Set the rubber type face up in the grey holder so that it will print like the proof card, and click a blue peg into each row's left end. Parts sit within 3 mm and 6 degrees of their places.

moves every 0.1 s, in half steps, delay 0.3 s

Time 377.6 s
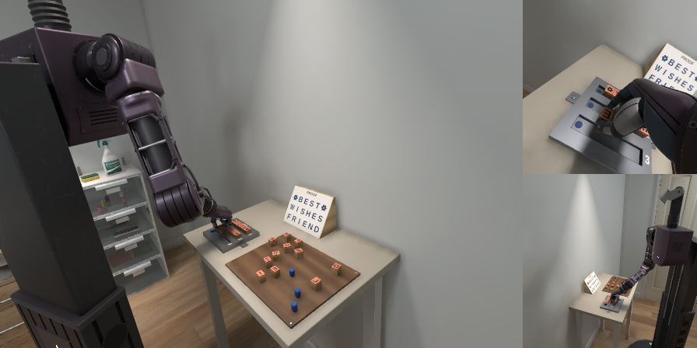C518 R449617459485597522582500558010t513524604i513556605m506537562r491534555l482533550e448554372

R499494503r500500497
R502488503t500510497m500500497l500500498
R511486507r500500498l500500498e521494504
R517488513500498500500t501510497m500500497r500500498e526494508
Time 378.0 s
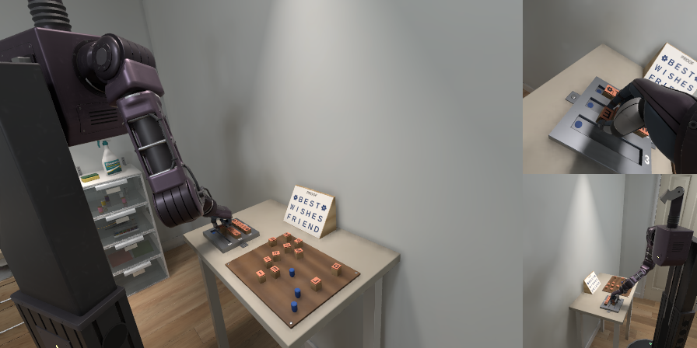C518 R449617459485597521582500558008t513525604i513555605m506537560r492534554l482533548e449554372

R520494514r500500498l500500498
R516498512
R508500507m500500498r500500498l500501498
hold
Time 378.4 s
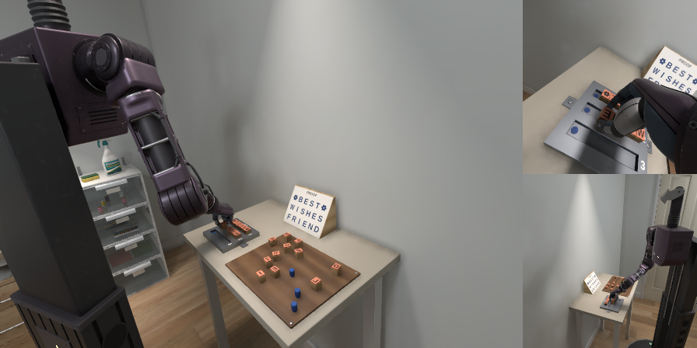C518 R452615460485597521581500558008t513526604i514555605m506537557r492534551l482533546e452553374

hold
R497506499499502498500m500501498r500501498l500501499
R496514498
R495520499497502499500
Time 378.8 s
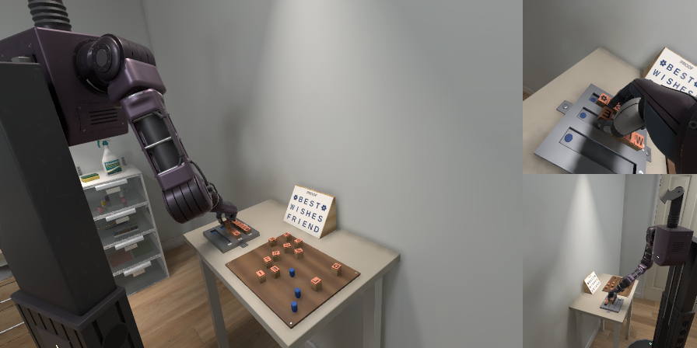C518 R454615461485597521581500558008t513526604i514555605m506537554r492534549l482534544e453553374

R497522499
R500516500
R502510496t502510497r500501500
hold
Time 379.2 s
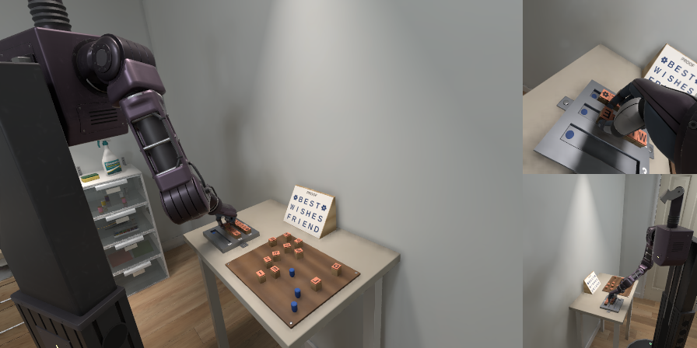C518 R453619461486597520582500557008t513526604i514555605m506538553r492535547l482535543e451554375

hold
hold
Rt500505499i500495499
Rt499500500i500499500
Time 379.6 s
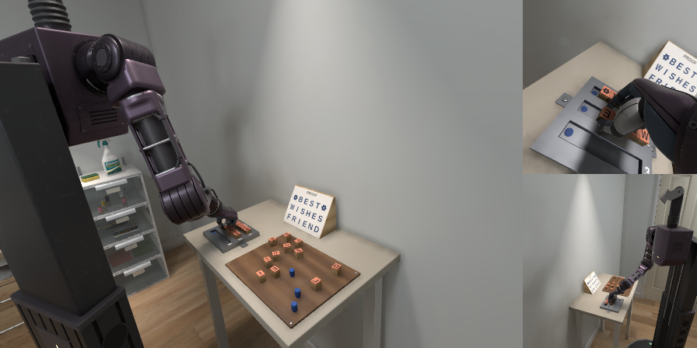C518 R453619460486597520582500557008t514526604i514555605m506538553r492535547l482535543e451554375

Rt500498500i500502500
Rt500498500i500502500
Ri500502500
hold
Rt500497500i500499500m500499503r500500501l500499502
Rt500496500i499500500m500500505r500499505
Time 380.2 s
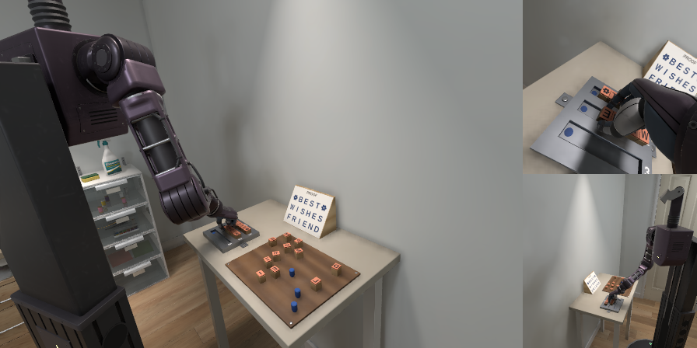C518 R454619460486597520582500557012t513523604i513558605m506538553r492535547l482535543e451554375

R498492501i499501500m500500505l501498504
R498480501m499500505r500499502l500500503
R509470495499502498500m499499504r500500502l500500503
R527470482496508498500m500499503l500500502
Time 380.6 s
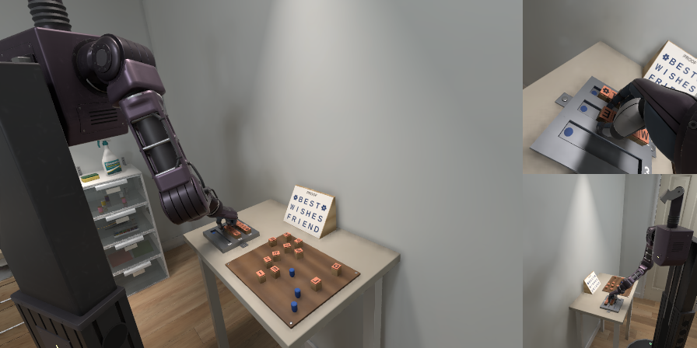C518 R453619460486597520582500557015t513520604i513558605m506538557r492534551l482534546e451553375

R551474464494514497500m500500502r500500502
R578480444490520494500r500500502e538472462
R595486429489524493500l500500501e543466459
R604492424487526494500e542466460
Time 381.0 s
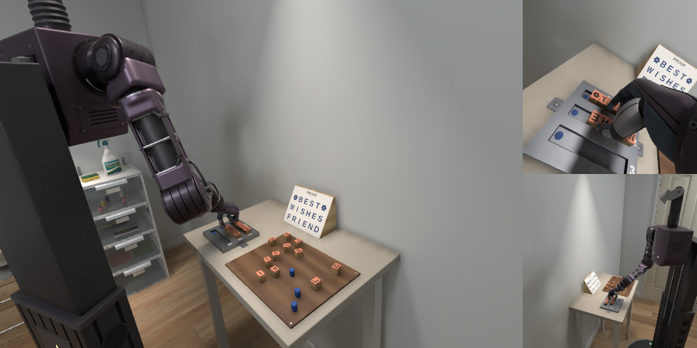C518 R459613456488598519585500553016t513519604i513560605m505536561r492534553l482533549e454551371

R602498425487526494500l501499501e538468466
R600500429487526494500e535468473
R602504428485526495500e534468478
R603512427485526495500e531472487
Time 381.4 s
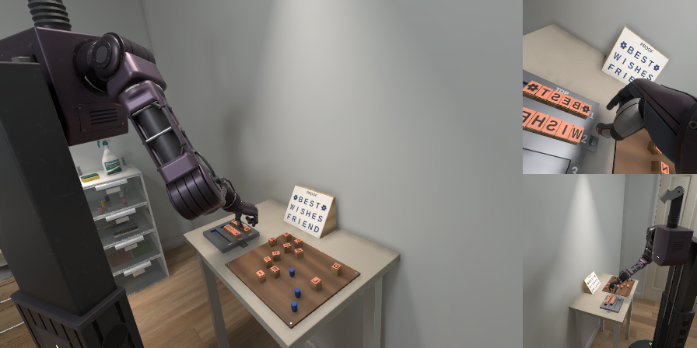C518 R480611441495599512593500537016t513519604i513560605m505537562r492534555l482533550e463544363

R589516438486522496500
R565514453489516497500r500500501
R538508474495510499500
R513502490
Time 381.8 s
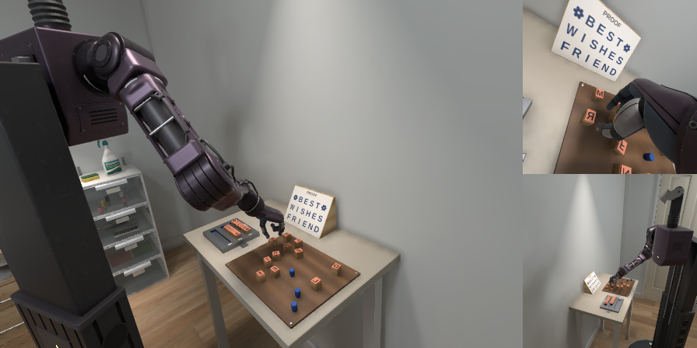C518 R502614424499600502598500519016t513519604i513560605m505537562r492534555l482533550e469539359

hold
hold
hold
R499510503497500499500
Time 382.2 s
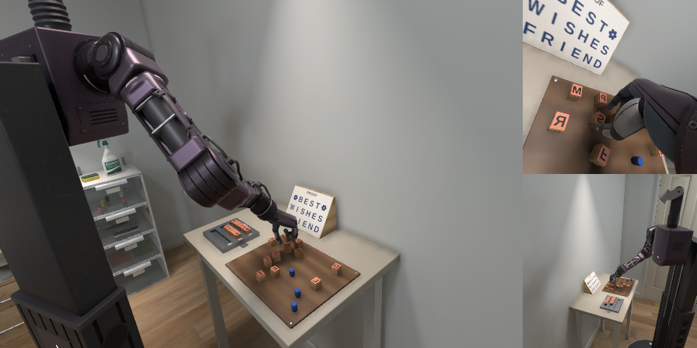C518 R506615422500600501599500516016t513519604i513560605m505537562r492534556l482532550e470538359

R498520501t499504500i500496500
R497522502
R498516501t500504500i500496500
R498510501t500504500i500496500
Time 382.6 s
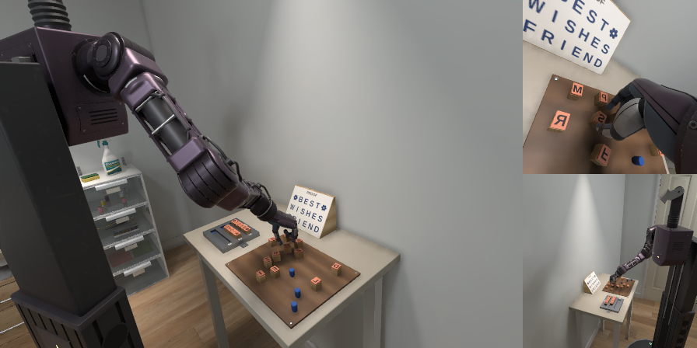C518 R506617422500600499599500516015t513520604i513559605m505537562r492534556l482532550e469539360

R498506501i500496500
R499504503t500501500i500498500
Rt501506498i501494498m500500499r500500498l500501499
Rt501511497i502489497m500500497l500500498
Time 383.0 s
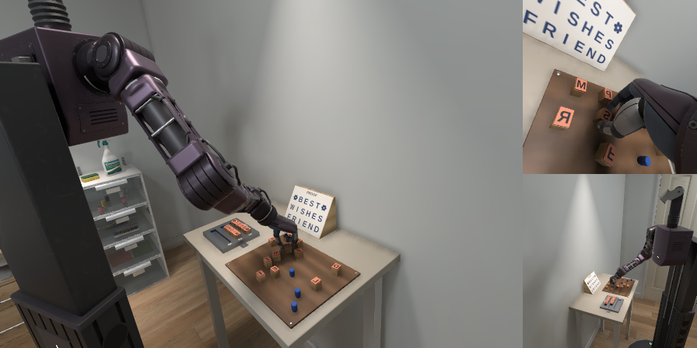C518 R506619422500600499599500516010t512524605i512556605m505537562r492534556l482532550e468540361

R498498501i502490497r500500497
R498486501t501511497i502489497m500500497l501500498
R497472502500498500500i501489497m500500497r500500498l501500498
R492454507501486502500r500500498
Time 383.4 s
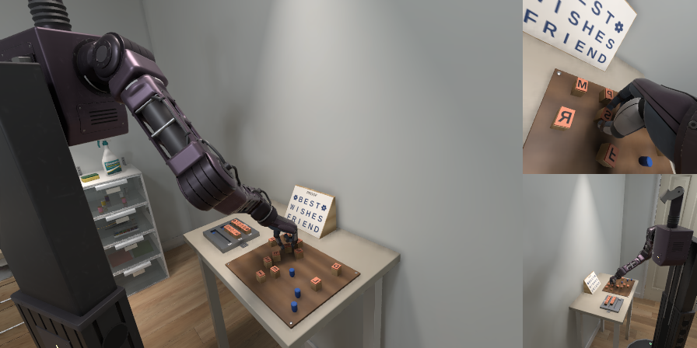C518 R506619422500600499599500516008t513524604i513554605m505537559r492534554l482533548e468540362

R484446512503472501500t501511497m500500497r500500498l500500498
R473458522505450501500e542448473
R461478529506432503500m500500498r500500498l500500498e546448483
R458492531509424504500e542452492
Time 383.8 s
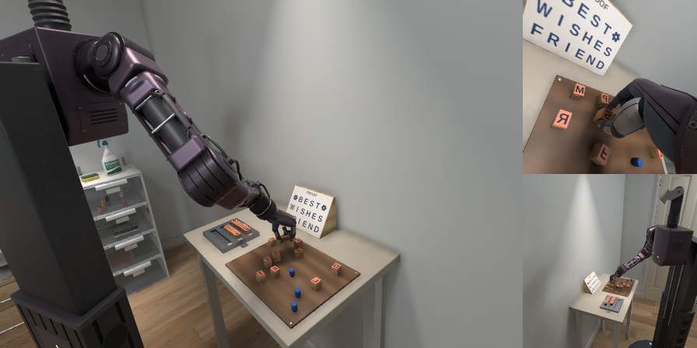C518 R504610424500600501596500529008t513524604i513554605m505537556r492534551l483533546e472535357

R457498534514422504500m500501498r499500498l500501498e537458500
R457502534516420504500
R458502531516422504500
R460500530517422502500r500501499l500501499
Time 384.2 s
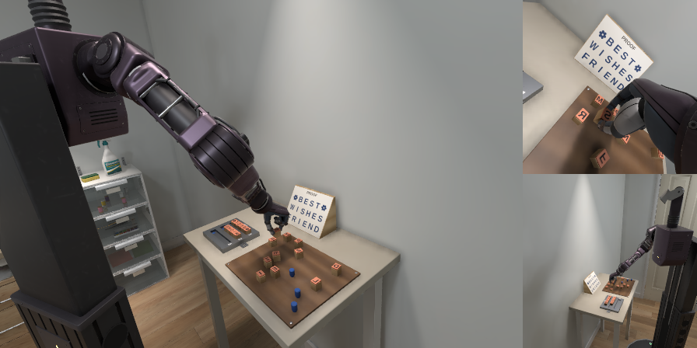C518 R496608430496600506572498569009t513524604i513554605m505537554r492534549l482533544e480526355

R459500533518422499500
R459500533519422496500
R459500533519422494500
R459500533516422491500
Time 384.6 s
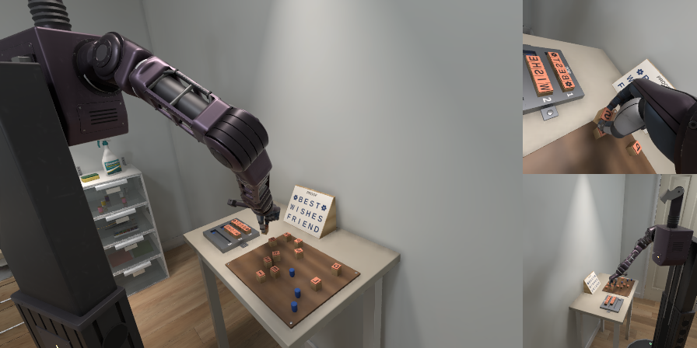C518 R488608436490598514524489596009t513524604i513554605m505538553r492535548l482534543e487521360

R457500534513424490500r500501499
R457500534511422487500
R457500534509424483500
R455498535506424483500e511506567
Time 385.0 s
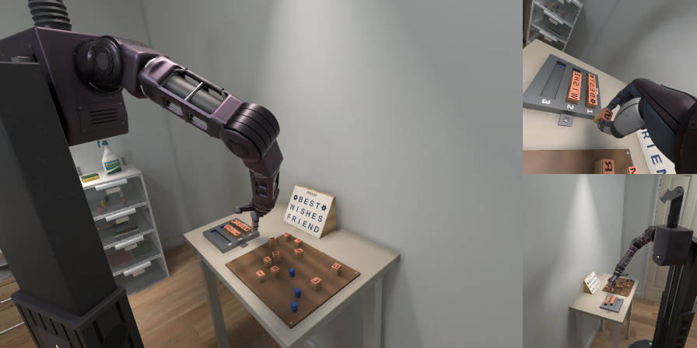C518 R478609444486597519463477590009t513524604i513554605m505538553r492535547l482535543e492521372

R455498535502424483500
R455500535499422482500
R457500534496424481500
R455498535495424482500
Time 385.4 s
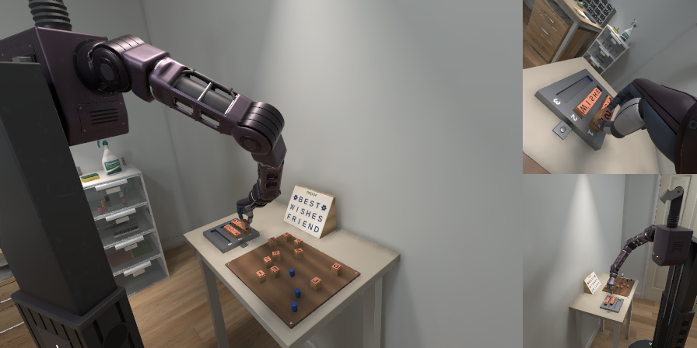C518 R470609450488598517423480561009t513524604i513554605m505538553r492536547l482535543e495522386

R454498536493422483500
R455502535494422485500
R455506535492422486500
R454512533491422489500
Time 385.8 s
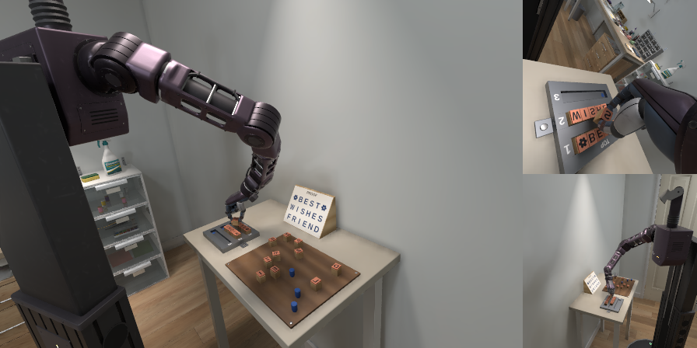C518 R462609457493599508401492511009t513524604i513554605m505538553r492536547l482535543e494523405

R456516532493426492500
R466514524495442496500
R477510516498462497500
R488506507499480498500
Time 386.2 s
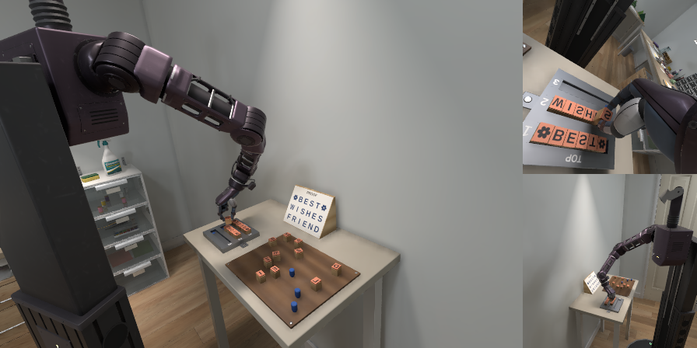C518 R453611463499600501410499457009t513524604i513554605m505538553r492536547l482535543e483526426

R494502501
hold
hold
hold
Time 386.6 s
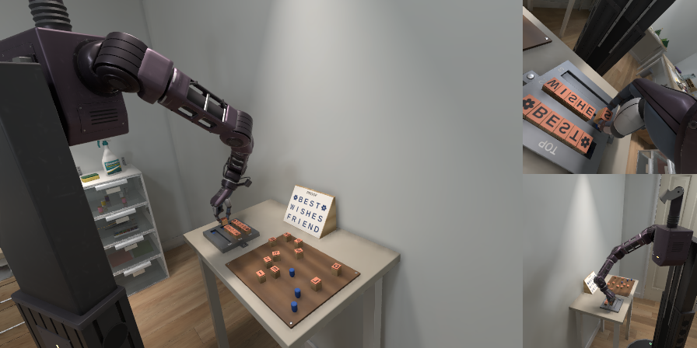C518 R450613466500600500419500441009t513524604i513554605m505538553r492536547l482535543e478527433

hold
R497498499
R496498498
hold
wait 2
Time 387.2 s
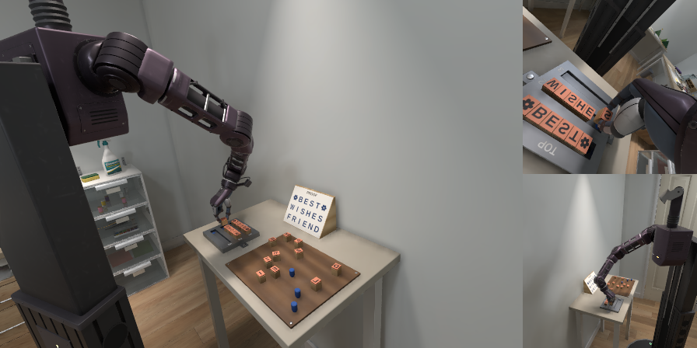C518 R450612465500600500419500441009t513524604i513554605m505538553r492536547l482535543e478527433

R500512500
R502526499499500503500
R499530498
R499526498
R499516498
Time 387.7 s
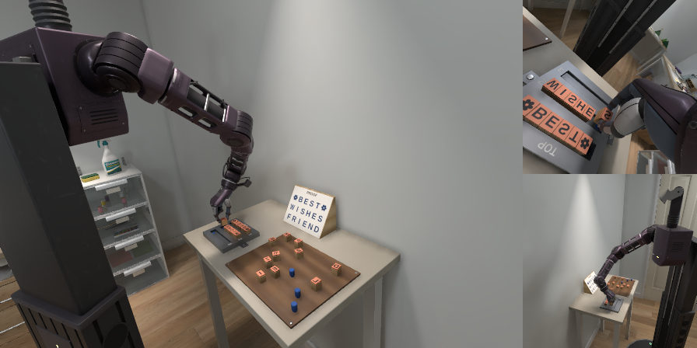C518 R451615465499600499419499441009t513524604i513554605m505538553r492536547l482535543e476529433

R500508496
hold
hold
hold
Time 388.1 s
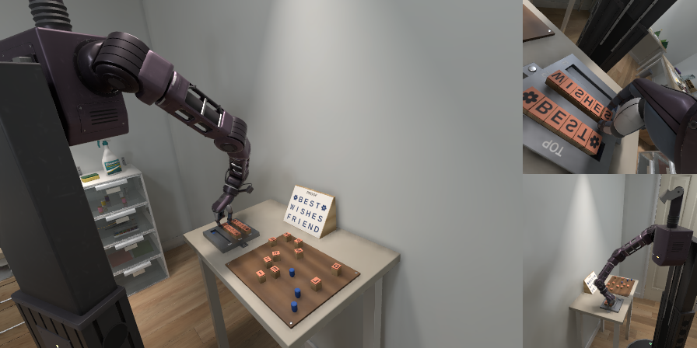C518 R451619465498600499419498441009t513524604i513554605m505538553r492536547l482535543e473531434

Rt500506499i501494499
Rt499500500i500499500
Rt500498500i500502500
Rt500496500i500504500
hold
Rm500500501r500500501l500500501
R497500499i500501500m500499505r500498503l500499503
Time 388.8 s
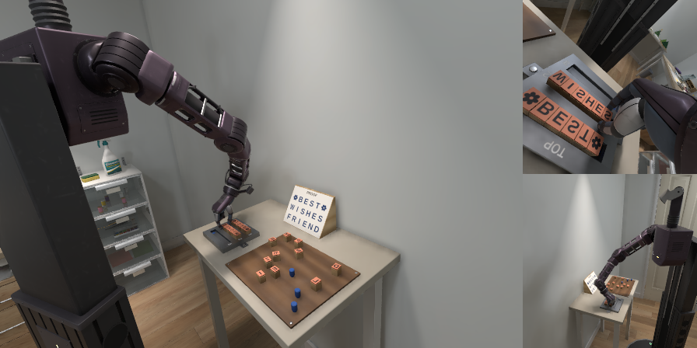C518 R451619465498600499419498441013t512522604i513557605m505538553r492536547l482535543e473531433

Rt500499500i500501500m500498506r500499505l500499505
R497492499m500499506r500499503l500499504
R497480499501500497500m500500504
R507470489502502496500m500501503r500500502l500500501
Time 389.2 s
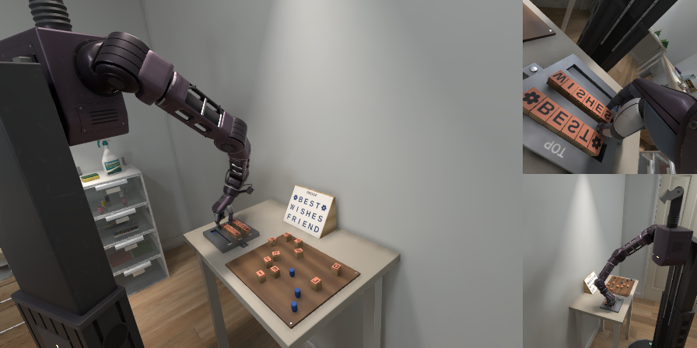C518 R451619465498600499419498441015t512520604i513559606m505537557r492534550l482534545e473531434

R524468473502508499500m500500502l500500501
R544472447500516500500
R567480420500524500500m500500501r500500502l501500501
R584486401500528500500l501500501
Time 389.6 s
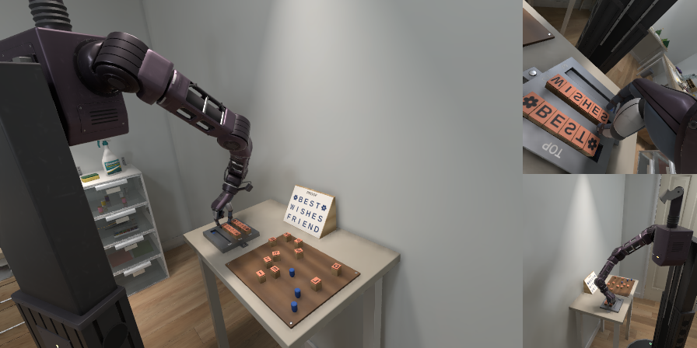C518 R452615463500600500418500442016t512519604i513560606m505537561r492534552l481533548e480527429

R590492395500530500500r500500502
R586498397498530501500l500500501
R587502399498530501500
R588506401500530500500
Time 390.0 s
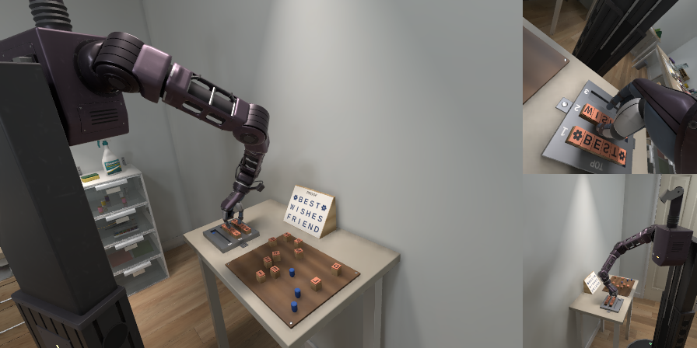C518 R469611444500600501409500460016t512519604i513560606m505536562r492534555l482533549e494521409

R587512399499530498500
R576516411499526498500
R557514435500520500500
R532508463500512500500
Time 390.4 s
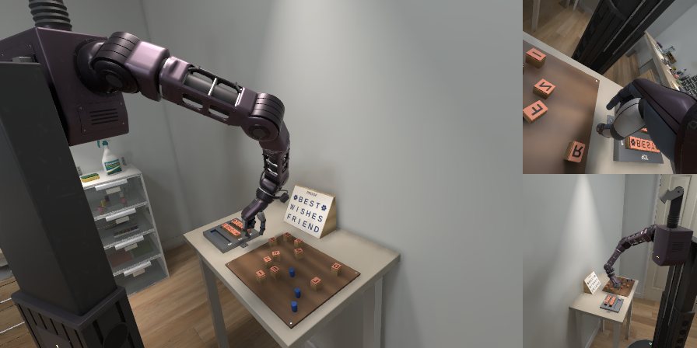C518 R488612423500600500402500481016t512519604i513560606m505536562r492534555l482533550e498516392

R513504486
R501500497
hold
hold
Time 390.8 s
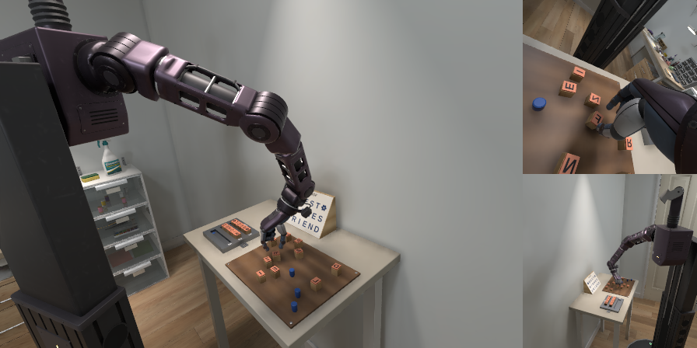C518 R496614413500600500400500490016t512519604i513560606m505536562r492534555l482533550e498517388

R497510502
R497520502t500505500i500494500
R497520502
R498516501i500494500
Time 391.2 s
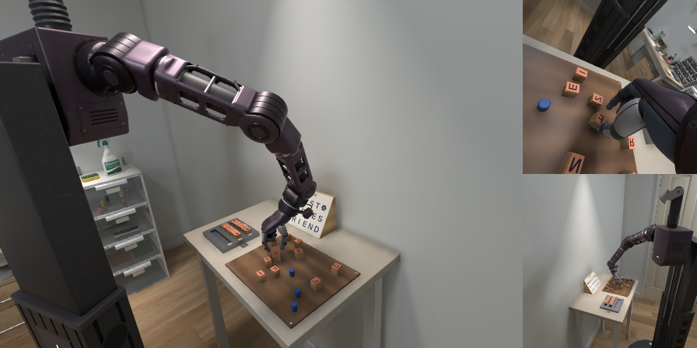C518 R496615413500600500400500490016t512519604i513560606m505536562r492534555l482533550e498517388

R498512501t500504500i500496500
Rt501503499i501495498
R498502501t501508498i501491497m500500498r500500498l500500499
R498502501t501512497i502487496m500500497l501500498
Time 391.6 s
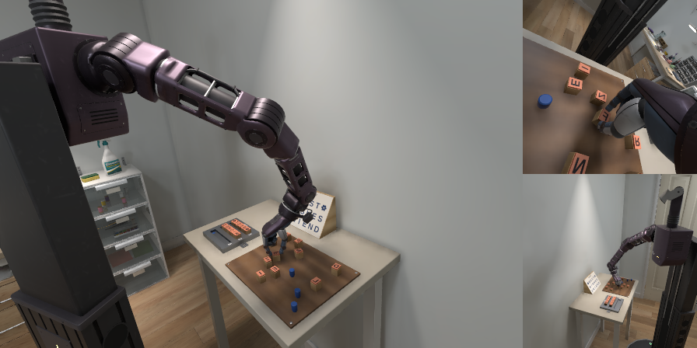C518 R496619413500600500400500490010t512523605i512555606m505536562r492534555l482533550e496521390

Rt501512497i502489497r500500497
R497498499t501512497i502488497m500500497l501500498
R497486499r500500498l500500498
R498472501500502500500m500500497r500500498l500500498
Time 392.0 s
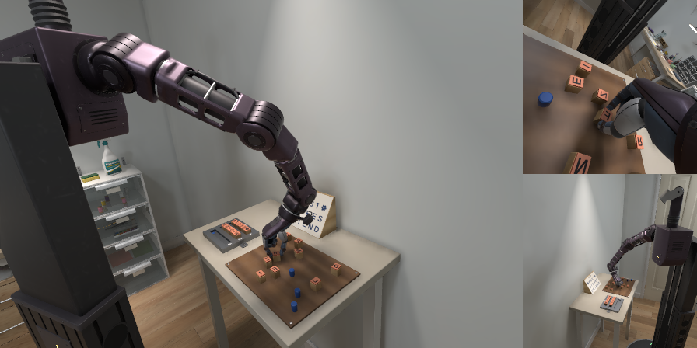C518 R496620413500600500400500490009t512524604i513553605m506537560r492534554l482533548e495521390

R500458500500514500500
R498454501500530500500m500500497r500500498l500500498
R497464499500552500500
R497480499500572500500m500500498r500500498l500501498
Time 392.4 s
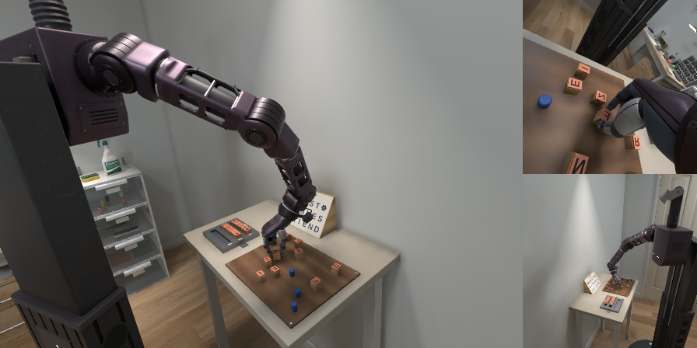C518 R496615413500600500400500494009t512523605i513553606m506537557r492534551l482533546e498517387

R498492501500580500500
R497496502500584500500m500501498r500501498
R487498510502582499500
R474500519502582499500
